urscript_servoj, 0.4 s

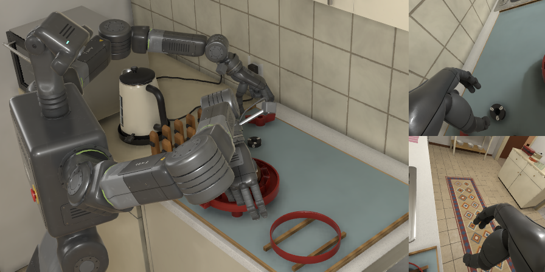R joints 142 53 -127 128 -80 115 -1, 329 -342 276, 26 -11 -96, -39 -92 0, 59, tips 15 10 125, 23 84 125, 6 83 126, -10 40 66, -22 39 59. L joints 97 44 -105 75 102 -45 1, 607 227 140, -4 -7 -100, -88 48 0, 56, tips 15 -11 125, 24 -82 126, 6 -83 125, -10 -40 66, -21 -39 59. Torso joints 379. Base. Camera -188 -1380 1186, 31 79 -53, 91 -40 -7
servoj([2.4777, 0.9240, -2.2189, 2.2298, -1.3989, 2.0103, -0.0257]) # right
rq_move(100) # right
set_thumb([0.015, 0.010, 0.125]) # right
set_index([0.023, 0.084, 0.125]) # right
set_middle([0.006, 0.083, 0.126]) # right
set_ring([-0.010, 0.040, 0.066]) # right
set_little([-0.022, 0.039, 0.059]) # right
servoj([1.6980, 0.7618, -1.8393, 1.3025, 1.7882, -0.7776, 0.0097]) # left
rq_move(106) # left
set_thumb([0.015, -0.011, 0.125]) # left
set_index([0.024, -0.082, 0.126]) # left
set_middle([0.006, -0.083, 0.125]) # left
set_ring([-0.010, -0.040, 0.066]) # left
set_little([-0.021, -0.039, 0.059]) # left
set_torso([0.379])
set_base([0.000, 0.000, 0.0000])

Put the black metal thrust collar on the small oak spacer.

servoj([2.4771, 0.9248, -2.2196, 2.2309, -1.3998, 2.0097, -0.0250]) # right
set_little([-0.021, 0.039, 0.059]) # right
servoj([1.5618, 0.7381, -1.8637, 1.2610, 1.7584, -0.6398, -0.0193]) # left
rq_move(107) # left
set_index([0.024, -0.083, 0.126]) # left
set_little([-0.022, -0.039, 0.059]) # left
set_base([0.000, 0.000, -0.0002])
